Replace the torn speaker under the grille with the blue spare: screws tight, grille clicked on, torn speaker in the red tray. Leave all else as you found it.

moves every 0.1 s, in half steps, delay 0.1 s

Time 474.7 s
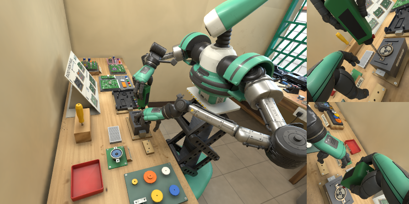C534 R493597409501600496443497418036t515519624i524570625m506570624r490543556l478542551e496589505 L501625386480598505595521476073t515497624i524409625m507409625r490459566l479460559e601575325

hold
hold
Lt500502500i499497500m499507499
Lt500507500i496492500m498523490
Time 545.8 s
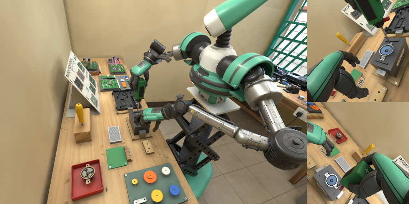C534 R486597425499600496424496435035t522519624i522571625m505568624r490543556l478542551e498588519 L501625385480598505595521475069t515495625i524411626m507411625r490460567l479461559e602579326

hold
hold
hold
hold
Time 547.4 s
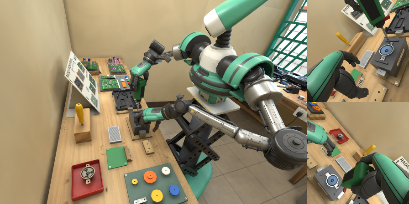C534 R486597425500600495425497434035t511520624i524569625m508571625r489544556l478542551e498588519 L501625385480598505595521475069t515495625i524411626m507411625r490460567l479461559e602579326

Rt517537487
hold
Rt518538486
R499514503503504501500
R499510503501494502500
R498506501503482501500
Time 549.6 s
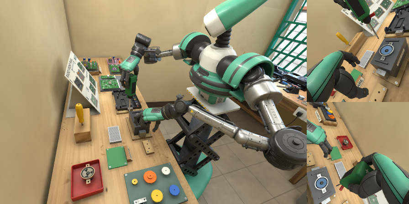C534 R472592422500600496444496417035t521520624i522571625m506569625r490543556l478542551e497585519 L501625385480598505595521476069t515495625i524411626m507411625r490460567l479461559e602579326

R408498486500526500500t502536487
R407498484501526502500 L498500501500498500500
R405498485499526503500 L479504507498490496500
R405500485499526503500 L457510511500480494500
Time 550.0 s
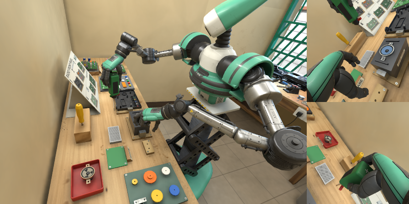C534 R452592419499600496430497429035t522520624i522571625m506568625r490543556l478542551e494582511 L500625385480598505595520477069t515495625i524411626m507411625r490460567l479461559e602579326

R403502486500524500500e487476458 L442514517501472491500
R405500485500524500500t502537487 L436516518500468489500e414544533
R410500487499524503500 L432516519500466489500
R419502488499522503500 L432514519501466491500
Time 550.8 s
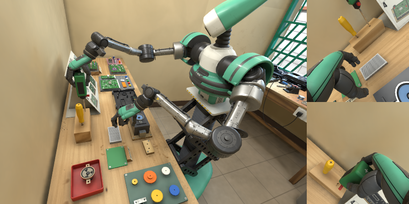C534 R416594414499600496414497449035t524520624i522571625m506568625r490543556l478542551e490572491 L473633392495600500597505524069t515495625i524411626m507411625r490460567l479461559e568595343

R484502498499502503500 L448542515498480496500
L453548513
R504498498501500502500 L467542509500500500500
L481532506e489502515
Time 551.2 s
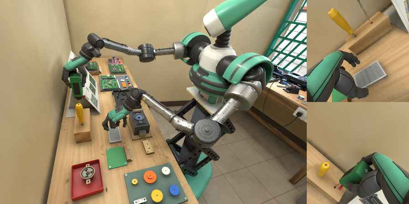C534 R413595413498600495414496450035t524520624i522571625m506568625r490543556l478542551e490571488 L462642395499600499594501535069t515495625i524411626m507411625r490460567l479461559e557598355

L490518502e495498504
Rt501537487i499480494m500485494
hold
hold
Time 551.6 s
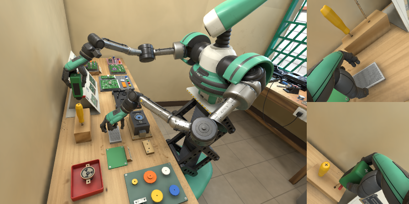C534 R413595413498600496414496450035t525520624i522571625m506568625r490543556l478542551e490571488 L460646396499600500594501535069t515495625i524411626m507411625r490460567l479461559e555598357

R503506503499494503500 L504512498
R507514506499490503500 L503522497498502501500
R507518506500492500500 L501526497
R503516501 L501522497
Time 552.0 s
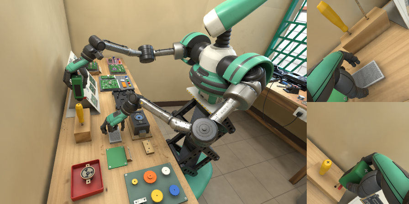C534 R414598414497600496416495446034t526520624i523571625m506567625r490543556l478542551e490573489 L460649395499600499594502534069t515495625i524411626m507411625r490460567l479461559e556599357

R502522499 L502520499
R502528499 L500518500
R500536500 L501512502
R501552502
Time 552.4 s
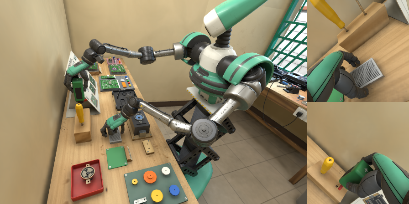C534 R414601413496600495417494445034t526520624i523571625m506567624r490543556l478542551e491575490 L460653395499600499594502534069t515495625i524411626m507411625r490460567l479461559e556601358

R499566503t494536487m499486494
R496542500
R500522500
R504512500
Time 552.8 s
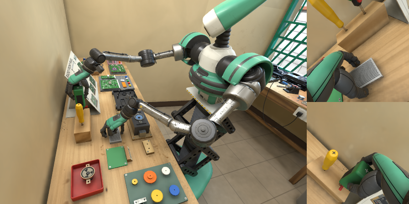C534 R413613414498600496417496445035t522520624i523571625m505568625r490543556l478542551e492579490 L460654395499600499594502534069t515495625i524411626m507411625r490460567l479461559e556601358

Rt500537487i499481494
hold
hold
R500498500t501528492i499485496m500488495 L499498498503500501500t500498500i500501500m500503500
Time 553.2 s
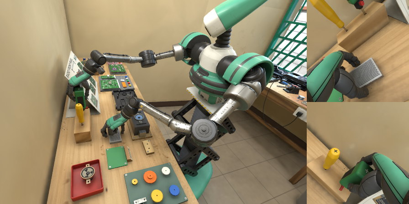C534 R414614414497600496417495445035t521520624i523571625m505569625r490543556l478542551e492580490 L460654395499600499594502534069t515495625i524411626m507411625r490460567l479461559e556601358

R501492502t500510498i500495499m500496498 Lt500496500i500504500m500505500
R503476501t500499500i500501500m500501500 Lt500496500m500505500
R502456499t499499500i500501500m500501500 Lt500496500i500504500m500505500
R500446500t500499500i500502500m500502500 Lt500496500i500504500m500505500
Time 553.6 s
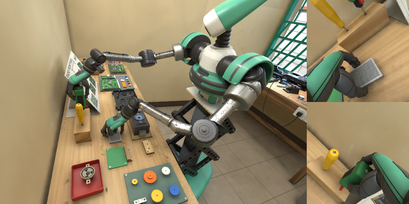C534 R414611414497600496417495445039t521517624i523572625m505570625r490543556l478542551e492580490 L460654395498600500594502534061t515492625i524414626m507416625r490460567l479461559e557601358

R503444501t500499500i500502500m500502500 L500500500t500496500i500504500m500505500
R503444503t499496500i500505500m500505500r500499501l500499501e493472503 Lt500501500i500504500m499500500
R506446510t496492500i500510500m500511500r500499502 Li500505500m500499500
R521452530499502503500t495491500i500512500m500513500r500498506l501498505 Li500500499m500501500
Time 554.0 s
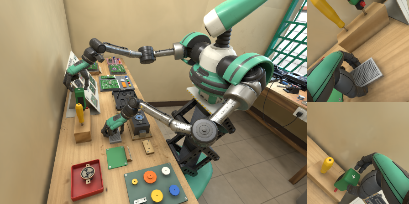C534 R414599414497600495417495445046t521514624i523577625m506574625r490542556l478541551e491574490 L460654395498600500594502534058t515491625i524419626m506419625r490460567l479461559e557601358

R537460552499504503500i500508500m501509500r500499504l501499504 Lt501482498i499506499m500509498r500500498l500500499
R548464569499504503500t498497500r500497504l501499506 Lt502466494i499513498m500516496r500500497l501500498
R555464575499504503500t498499500r500498503 L501496502t503456488i498521497m499521494r500500497l501499497
R557464576499504503500t499500500m500501500r500499503l501499503 L500490500r500500497
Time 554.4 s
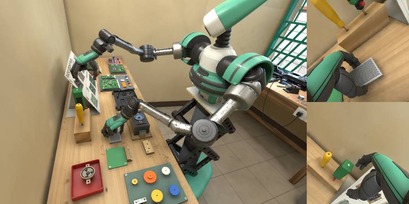C534 R422590426494600495415492447064t516507625i523586626m506585625r490540562l479540557e490576503 L460654395498600500594502534053t515488624i524420625m506420625r490460564l479461558e557601358

R555464577499504503500l500500502 L502480499t503457487i498523495m499523493r500500497l501500497
R555466577499504503500r500501502l500500501e521496582 L502464499r500500497l500500498
R555466577499504503500e525490581 L500446500r500500497l500500498
R552466574499504503500 L500426500r500500497l500500498
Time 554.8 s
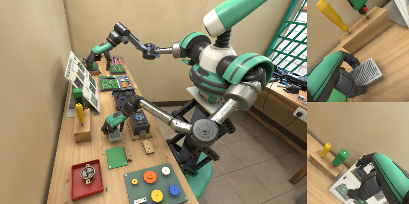C534 R434582442490599493414488450064t515507624i523586626m506586625r490540565l478539559e494577521 L460648395498600500594502534052t515488624i523420625m506421625r490460561l479460555e556600357

R547468567499504503500 L505416502
R536478550 L522420512r500499498l500499498e492474486
R524486531 L541432526e498482486
R511492515 L559460538499498498500e507498491
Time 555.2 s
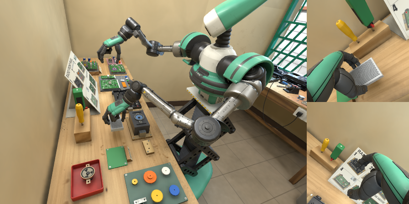C534 R443576455487599493413485452064t515507624i523586626m506586625r490540565l478539559e500575536 L463631397498600500594502534052t515488624i523420625m506421625r491460558l479460552e555595354

R504498505502502499500 L571486547r499499499l500499499e512512497
L575500551e515518500
R500500500500500500500 L575504551e514520503
L567506546r500499499e510518504
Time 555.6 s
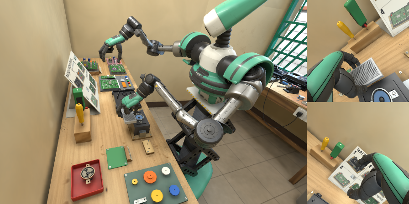C534 R444575456488599493413486453064t515507624i523586626m506586625r490540565l478539559e501574537 L478627407498600500594502535052t515488624i523420625m506421625r490459557l478459551e557596353

L555508538e509516505
L539512527e507512506
L527512517
L515508509500500500500
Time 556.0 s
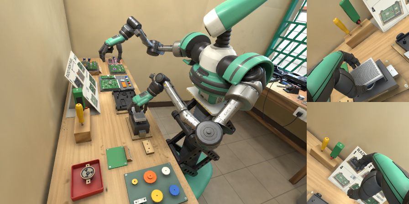C534 R444575456488599493413486453064t515507624i523586626m506586625r490540565l478539559e501575537 L489629415498600500594502535052t515488624i523420625m506421625r490458556l478459551e559600354

hold
hold
hold
L500510500502502499500
L500520500504502500500
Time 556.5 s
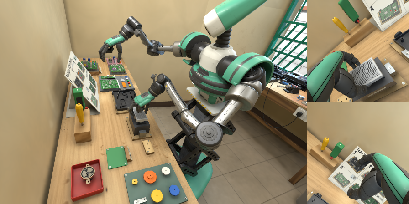C534 R444575456488599493413486453064t515507624i523586626m506586625r490540565l478539559e501575537 L490630416498600500594502535052t515488624i523420625m506421625r490458556l478459551e560601354

L500522500504502500500
L500518500
L500514500
L500512500
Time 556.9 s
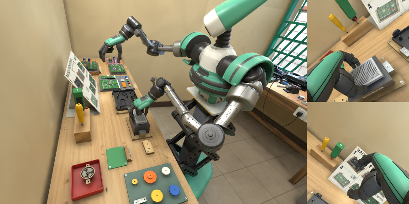C534 R444575456488599493413486453064t515507624i523586626m506586625r490540565l478539559e501575537 L490635416498600502594501534052t515488624i523420625m506421625r490458556l478459551e562602354

L501508502
hold
hold
L500508500
L500512500
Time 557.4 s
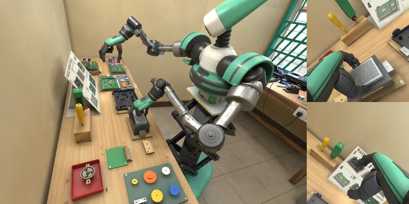C534 R444575456488599493413486453064t515507624i523586626m506586625r490540565l478539559e501575537 L490636416498600502594501534052t515488624i523421625m506421625r490458556l478459551e562602354

L502516499
L502522499
L503526501
L503530501
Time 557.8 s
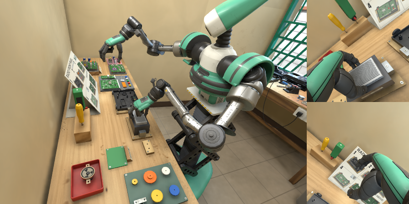C534 R444575456487599493413486453064t515507624i523586626m506586625r490540565l478539559e501574537 L490636416497600502594502534052t514489624i523421625m506422624r490458556l478459551e563603354

L502532499
L502534499
hold
hold
hold
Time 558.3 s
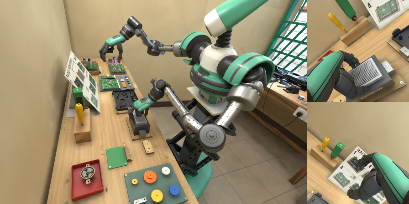C534 R445575456487599493413486453064t515507624i523586626m506586625r490540565l478539559e501575537 L490637416497600502594502534052t514490624i523422625m506422624r490458556l478459551e563603354

L503526501
L503518501
L503512501
L503506501
L503500501
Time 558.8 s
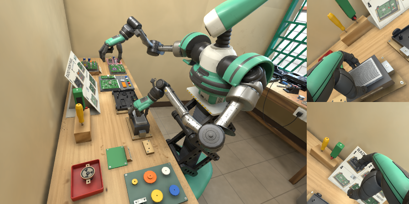C534 R444575456488599493413486453064t515507624i523586626m506586625r490540565l478539559e501575537 L490636416498600502594502534052t514489624i523422625m506422624r490458556l478459551e563603354

L503498501
L503494501
hold
L503494501
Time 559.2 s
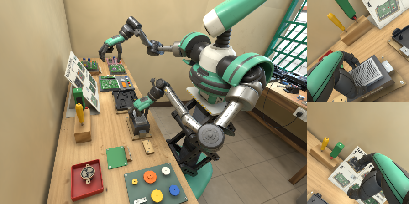C534 R444575456488599493413486453064t515507624i523586626m506586625r490540565l478539559e501575537 L490636416498600502594501534053t515489624i523422625m506422625r490458556l478459551e563603354

Le496492495
hold
hold
L500496500t503466493i499517498m500517496r500499500
L500500500t501488499i500506500m500506499
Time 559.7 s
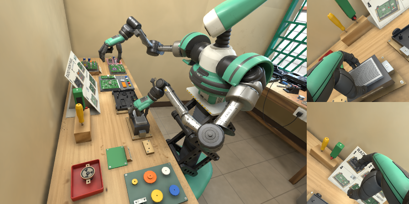C534 R444575456488599493413486453064t515507624i523586626m506586625r490540565l478539559e501575537 L490636416498600502594501534053t515489624i523421625m506421625r490458556l478459551e562602353

Lt500501500i500499500m500499500r500501500
Lt500501500i500499500m500499500r500501500
Lt500501500i500498500m500498500
L503496501t500501500i500498500m500498500
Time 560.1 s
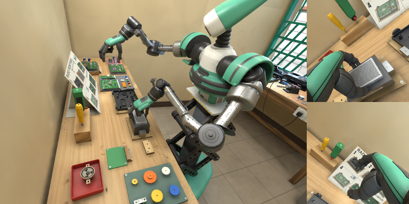C534 R444575456488599493413486453064t515507624i523586626m506586625r490540565l478539559e501575537 L490636416498600502594501534057t515492624i523419625m506419625r490458556l478459551e562602353

L503482501t500505500i500495500m500495500r500500501l500501501
L502468499t500508500i500490500m500490500r500502503l501502503
L502462495t500506500i500491500m500491500r500501506l500502505
L502458488i500495500m500495500
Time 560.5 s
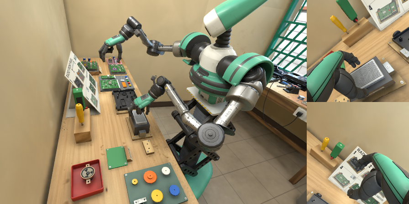C534 R444575456488599493413486453064t515507624i523586626m506586625r490540565l478539559e501575537 L490631415498600502594501534072t515498624i523411626m506411625r490460559l479460553e561601353

L506454472499504503500t501500500i500499500r500500503l500500502
L511452454498508505500t500499500r500500502l501500502
L516450439496510506500r500500502
L518448432496510506500r500500502l500500502e542464444
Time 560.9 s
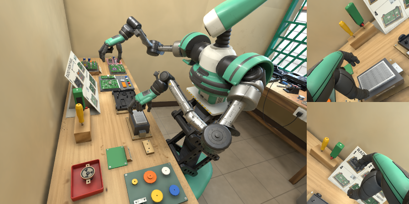C534 R444575456488599493413486453064t515507624i523586626m506586625r490540565l478539559e501575537 L492621408495600501595504530075t515498624i523408625m506409625r490460563l479461557e563598348

L516450435496510506500r500500502l500500502e543462448
L514456445496510506500r500500502e543466457
L509466459497506503500
L506478474499504503500
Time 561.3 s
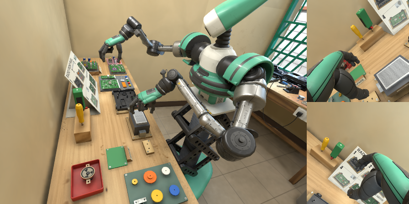C534 R444575456488599493413486453064t515507624i523586626m506586625r490540565l478539559e501575537 L495611395491600498597510523075t515498624i523408625m506409625r490460566l479461559e573590337

R500500500 L504490488
hold
L500500500
hold
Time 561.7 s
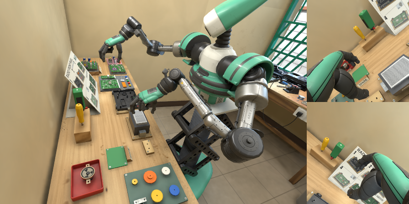C534 R444575456488599493413486453064t515507624i523586626m506586625r490540565l478539559e501575537 L496609392490599498597510521075t515498624i523408625m506409625r490460566l479461559e576588335

hold
hold
hold
hold
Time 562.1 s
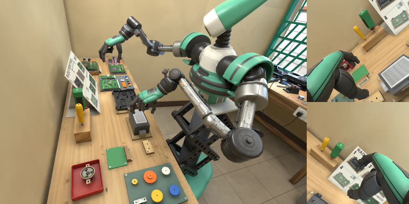C534 R444575456488599493413486453064t515507624i523586626m506586625r490540565l478539559e501575537 L496609392490599498597510521075t515498624i523408625m506409625r490460566l479461559e576588335

hold
hold
hold
hold
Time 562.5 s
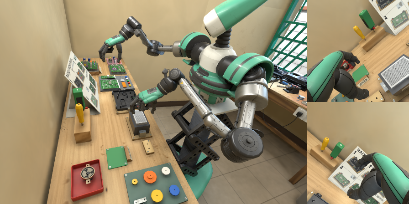C534 R444575456488599493413486453064t515507624i523586626m506586625r490540565l478539559e501575537 L496609392490599498597510521075t515498624i523408625m506409625r490460566l479461559e576588335

done
